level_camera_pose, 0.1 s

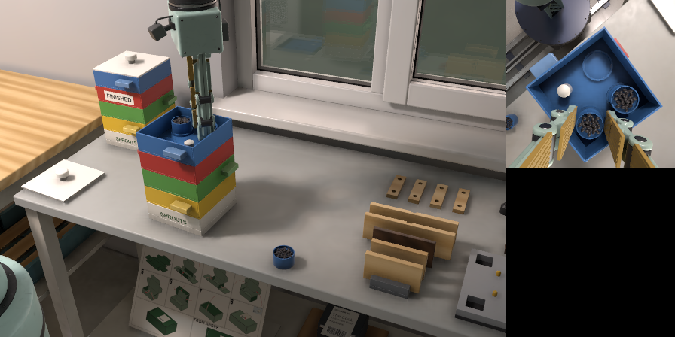R -119 524 1039, 0 100 0, -26 0 96, 47. Base. Camera 739, -2 52 85, 100 3 0
R470631510500600500474500596047 B500500500

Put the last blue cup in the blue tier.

R471624509500600500474500597047
